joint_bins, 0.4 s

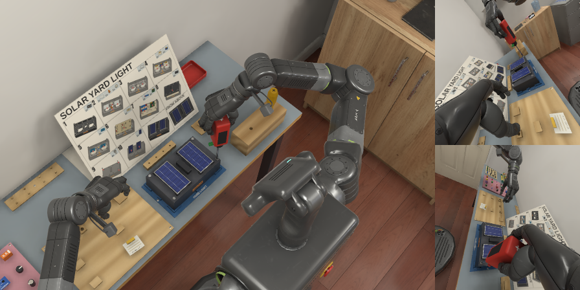R joints 72 64 -50 124 99 -76 -4, 368 -186 1062, -2 1 -100, 47 88 0, 35, tips 14 20 124, 21 70 125, 5 70 124, -10 43 56, -22 41 51. L joints 81 59 -79 108 110 -55 -37, 432 149 986, 3 -13 -99, -20 97 -14, 64, tips 15 -7 125, 24 -86 126, 7 -87 125, -10 -40 66, -22 -39 60. Torso joints 300. Base. Camera -116 462 2347, 30 -41 -86, -73 -68 6

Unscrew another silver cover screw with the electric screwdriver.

128 128 128 128 128 128 128 54 128 128 128 128 128 128 128 128 128 128 128 128 128 128 128 128 128 128 128 128 128 128 170 128 128 128 128 128 128 128 128 128 128 128 128 128 128 128 128 128 128 128
